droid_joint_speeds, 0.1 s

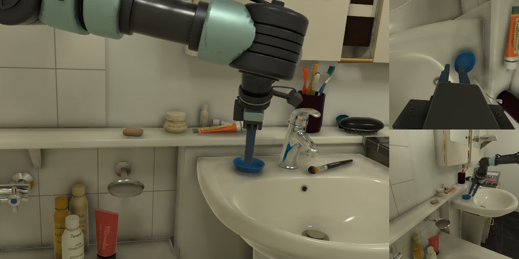R joints 115 81 -98 99 78 -63 -84, 323 -413 884, 33 -12 -94, 88 -32 35, 21. Torso joints 583. Camera -501 -88 1180, 94 -22 -27, -22 -97 5

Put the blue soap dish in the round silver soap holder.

[0.00, 0.00, 0.00, 0.00, 0.00, 0.00, 0.00, 0.74, 0.000]
